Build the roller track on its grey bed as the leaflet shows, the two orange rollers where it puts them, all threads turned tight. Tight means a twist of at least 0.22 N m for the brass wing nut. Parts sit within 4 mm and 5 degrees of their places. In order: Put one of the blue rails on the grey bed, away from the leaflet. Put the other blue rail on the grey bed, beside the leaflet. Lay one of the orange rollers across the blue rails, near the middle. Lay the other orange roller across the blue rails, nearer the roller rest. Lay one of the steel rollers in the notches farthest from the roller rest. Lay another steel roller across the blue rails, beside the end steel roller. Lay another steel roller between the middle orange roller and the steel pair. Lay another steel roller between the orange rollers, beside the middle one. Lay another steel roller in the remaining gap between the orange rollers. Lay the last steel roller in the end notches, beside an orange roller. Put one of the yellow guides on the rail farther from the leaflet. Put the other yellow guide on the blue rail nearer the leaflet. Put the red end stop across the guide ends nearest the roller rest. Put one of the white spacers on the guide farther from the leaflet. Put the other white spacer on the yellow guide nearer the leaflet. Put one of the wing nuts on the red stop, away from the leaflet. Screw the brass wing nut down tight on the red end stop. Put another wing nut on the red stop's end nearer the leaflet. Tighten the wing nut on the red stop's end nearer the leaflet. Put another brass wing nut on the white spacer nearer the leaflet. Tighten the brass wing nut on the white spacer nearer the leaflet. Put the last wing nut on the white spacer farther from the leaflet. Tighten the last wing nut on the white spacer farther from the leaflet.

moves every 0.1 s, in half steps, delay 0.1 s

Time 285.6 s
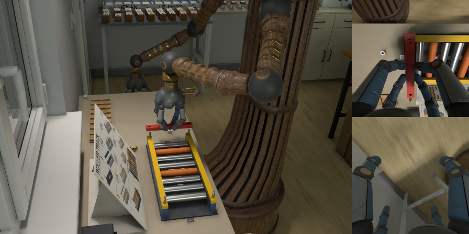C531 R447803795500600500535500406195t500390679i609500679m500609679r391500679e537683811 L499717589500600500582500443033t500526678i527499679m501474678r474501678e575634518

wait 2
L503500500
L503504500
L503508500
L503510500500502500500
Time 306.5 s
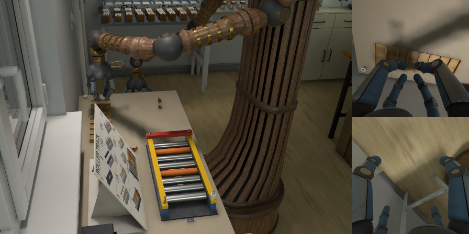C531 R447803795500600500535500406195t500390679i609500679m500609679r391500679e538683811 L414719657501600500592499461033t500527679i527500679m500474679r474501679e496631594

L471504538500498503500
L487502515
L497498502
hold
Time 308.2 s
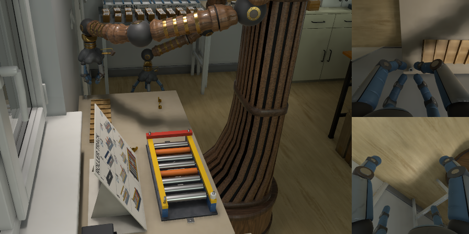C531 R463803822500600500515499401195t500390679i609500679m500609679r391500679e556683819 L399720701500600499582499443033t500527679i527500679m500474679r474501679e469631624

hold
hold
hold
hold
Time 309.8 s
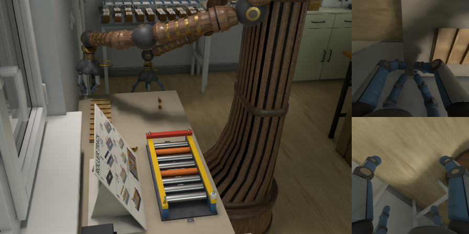C531 R463803822500600500515500401195t500390679i609500679m500609679r391500679e555683819 L390738702490599498582507443033t500527679i527500679m500474679r474501679e473639636

L503510498
Lr499500500
Lr498500501
Lr497500501
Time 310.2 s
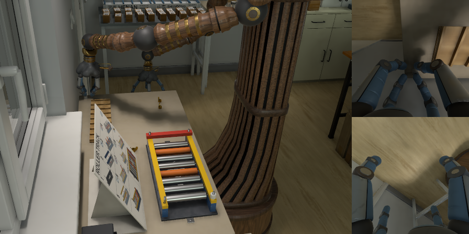C531 R463803822500600500515500401195t500390679i609500679m500609679r391500679e555683819 L390740702489599498582508443033t500527679i527500679m500474679r476500678e473640637

hold
L506500498r496500502
L509500498
L514500499r496500502e496496505
L521502501
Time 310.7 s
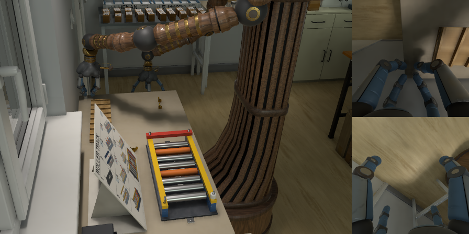C531 R463803822500600500515500401195t500390679i609500679m500609679r391500679e555683819 L391740703489599498582508443033t500527679i527500679m500474679r474499678e473640636

L530502502r497502502
L532502503
L528502501
L523502500
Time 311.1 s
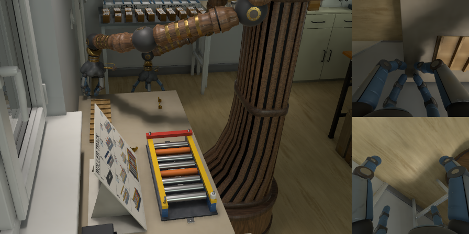C531 R463803822500600500515500401195t500390679i609500679m500609679r391500679e555683819 L396740704488599498582508443033t500527679i527500679m500474679r473498679e472640632

Lr499503502
L506500498r499503501
L503492498500498497500
L500484493501498494500r498503501
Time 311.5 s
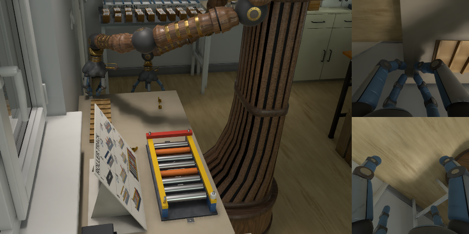C531 R463803822500600500515500401195t500390679i609500679m500609679r391500679e555683819 L398739704489599498582508443033t500527679i527500679m500474679r474500679e472640630

L492480483503500490500r499501500
L486482475503500488500r501499499
L485486474503500488500
L489490479503500490500r501498499
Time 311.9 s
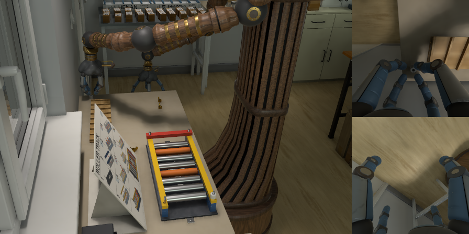C531 R463803822500600500515500401195t500390679i609500679m500609679r391500679e555683819 L395736700496600500582503443033t500527679i527500679m500474679r473501679e472639631

L496494488501500494500
hold
hold
hold
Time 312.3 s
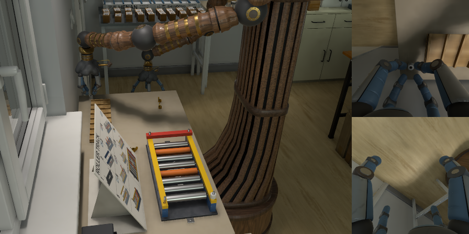C531 R463803822500600500515500401195t500390679i609500679m500609679r391500679e555683819 L394736699500600500582500443033t500527679i527500679m500474679r474500679e472638633

hold
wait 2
L505498496
hold
hold
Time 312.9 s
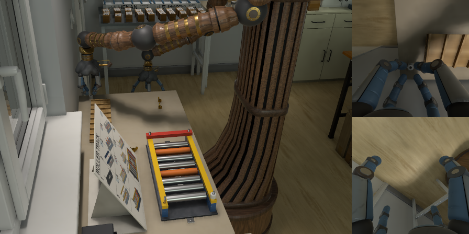C531 R463803822500600500515500401195t500390679i609500679m500609679r391500679e555683819 L394736698500600500582500443033t500527679i527500679m500474679r474500679e472638633

hold
L502508496t500499500i499500500r501500500
L502520493
L504522495
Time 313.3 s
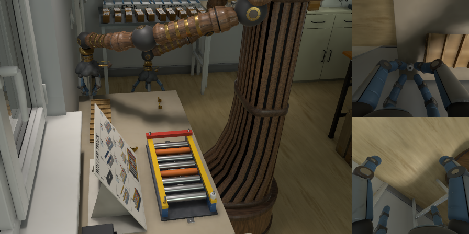C531 R463803822500600500515500401195t500390679i609500679m500609679r391500679e555683819 L394738698500600500582500443032t500526679i526500679m500474679r474500679e472639634

L502518496
L503516498
L503516498
hold
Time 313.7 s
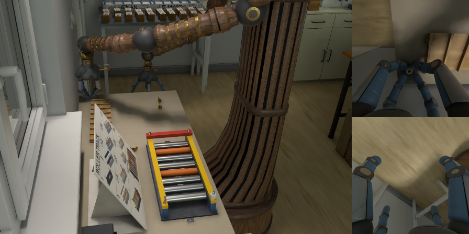C531 R463803822500600500515500401195t500390679i609500679m500609679r391500679e555683819 L394742697500600500582500443032t500526679i526500679m500474679r475500679e473641635

hold
L503496498
hold
Lt500497500i498500500m500503500r502500500
